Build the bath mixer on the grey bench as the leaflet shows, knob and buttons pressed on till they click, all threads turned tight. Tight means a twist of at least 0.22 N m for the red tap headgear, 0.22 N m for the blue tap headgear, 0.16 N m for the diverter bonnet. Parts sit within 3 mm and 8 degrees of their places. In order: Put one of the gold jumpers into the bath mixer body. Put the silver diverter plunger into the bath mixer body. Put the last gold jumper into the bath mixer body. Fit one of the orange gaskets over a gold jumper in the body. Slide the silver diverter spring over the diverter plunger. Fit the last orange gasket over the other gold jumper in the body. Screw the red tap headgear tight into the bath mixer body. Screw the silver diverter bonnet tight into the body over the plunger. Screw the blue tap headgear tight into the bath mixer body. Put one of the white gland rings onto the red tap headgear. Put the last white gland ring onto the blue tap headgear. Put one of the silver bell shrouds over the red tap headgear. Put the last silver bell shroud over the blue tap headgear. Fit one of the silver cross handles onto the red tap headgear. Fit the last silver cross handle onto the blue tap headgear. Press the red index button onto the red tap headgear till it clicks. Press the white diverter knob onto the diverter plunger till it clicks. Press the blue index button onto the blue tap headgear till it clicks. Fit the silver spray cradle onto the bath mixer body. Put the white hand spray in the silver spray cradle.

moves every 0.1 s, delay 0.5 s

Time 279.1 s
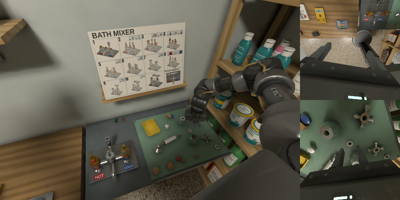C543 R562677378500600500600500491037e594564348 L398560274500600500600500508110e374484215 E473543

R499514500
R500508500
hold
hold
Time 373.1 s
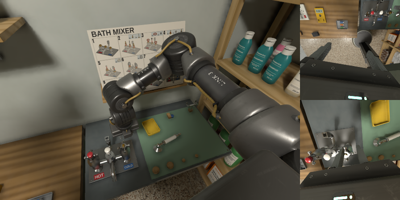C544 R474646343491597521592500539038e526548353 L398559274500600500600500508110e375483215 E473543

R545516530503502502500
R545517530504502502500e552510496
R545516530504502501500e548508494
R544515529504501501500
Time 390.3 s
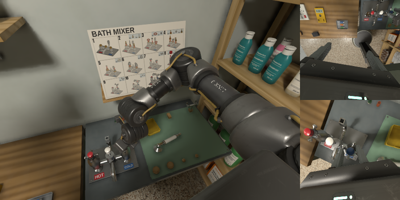C543 R466650333465590526558500581038e530559354 L398559274500600500600500508110e375483215 E473543

R551507525499508498540e552501504
R551508525498508499540e558501500
R550507525499508499531
R549507524499508499500
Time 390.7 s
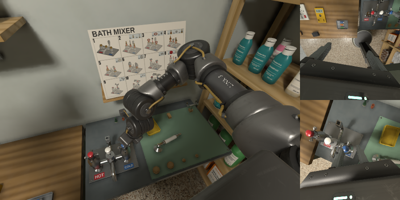C543 R478644339467591527564500577042e540554357 L398559274500600500600500508110e375483215 E473543

R550507524498508498500
R550508524498508498500
R550508525499508499500
R550507524499508499500e548500481
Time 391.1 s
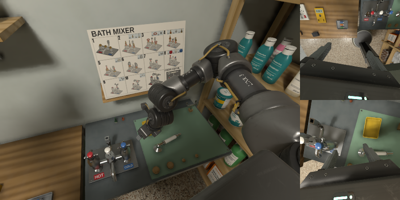C544 R499647349472592529572500569095e564554357 L398559274500600500600500508110e375483215 E473543

R550507525499508499500e543497480
R549507524499508499500
R549507524498508499500
R549507524498508499500
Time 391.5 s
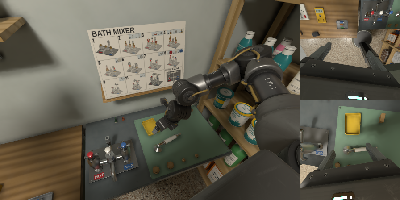C543 R518650359477593530579500561095e588557351 L398559274500600500600500508110e375483215 E473543

R549507525499508499500
R547508528498510499500
R544508531497512499500
R537507531498511499500
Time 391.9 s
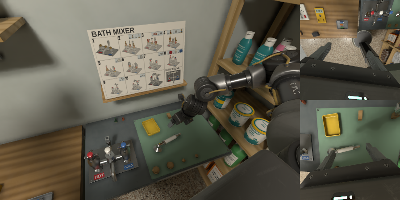C543 R540653370482594530586500551095e606556342 L398559274500600500600500508110e375483215 E473543

R530506529499508499500e496500503
R522505528500505499500
R517504528500502499500
R513504528
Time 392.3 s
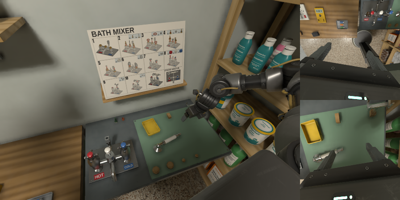C543 R560656382487595529593501538095e614557336 L398559274500600500600500508110e375483215 E473543

R510504530
R505504531
R502504532
R499504532
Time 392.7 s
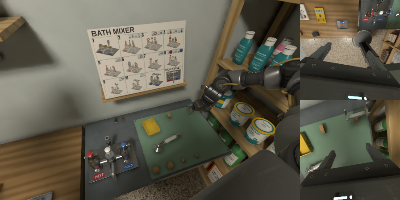C543 R571659396491596528595500530095e612557338 L398559274500600500600500508110e375483215 E473543

R496503531
R494502528
R494502522
R495500514
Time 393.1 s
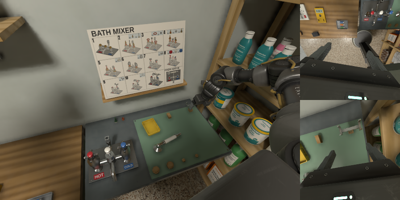C543 R573661408491596528595500530095e604559343 L398559274500600500600500508110e375483215 E473543

R498500505
hold
hold
hold
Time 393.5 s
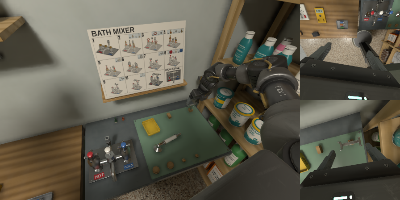C544 R571662420491596528595500530095e593563349 L398559274500600500600500508110e375483215 E473543

hold
R501510501
R501520501500499500500
R501523501
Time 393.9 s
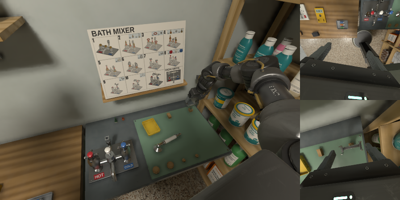C543 R571662421491596528595500530095e591563350 L398559274500600500600500508110e375483215 E473543

R501521501
R500519500
R500515499
R499508499
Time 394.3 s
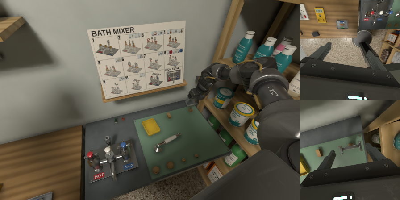C543 R571666422491596528595500531095e589566350 L398559274500600500600500508110e375483215 E473543

hold
hold
R501499500500500500475
hold
